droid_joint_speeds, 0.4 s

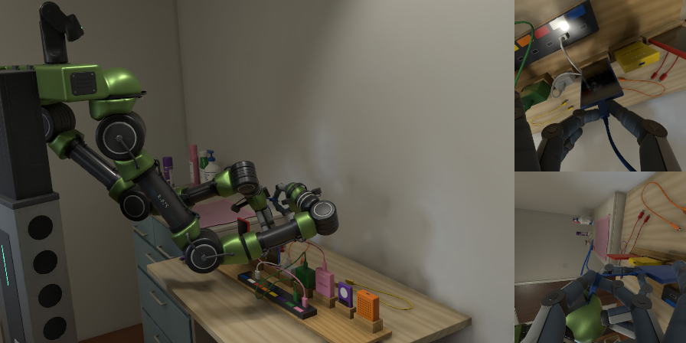R joints 35 23 83 119 -107 106, 559 -291 266, 25 92 -31, 8 -34 -94, 46, tips 0 -14 149, 12 96 132, -12 3 144. L joints -57 43 67 -55 -102 -79, 543 -265 178, 38 -10 -92, 59 79 16, 54, tips 0 16 145, 12 -104 128, -12 -6 139. Torso joints 559. Base. Camera -608 -1476 748, 66 72 -23, 73 -68 -5

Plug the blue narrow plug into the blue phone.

[0.00, 0.00, 0.00, 0.00, 0.00, 0.00, 0.75, 0.000, 0.000, 0.000, 0.000, 0.000, 0.000, 0.000, 0.000, 0.000, 0.00, 0.01, 0.06, 0.00, -0.03, -0.05, 0.69, 0.000, 0.013, 0.022, 0.000, 0.000, 0.000, 0.000, 0.000, 0.000, 0.000, 0.000, 0.000, 0.000]
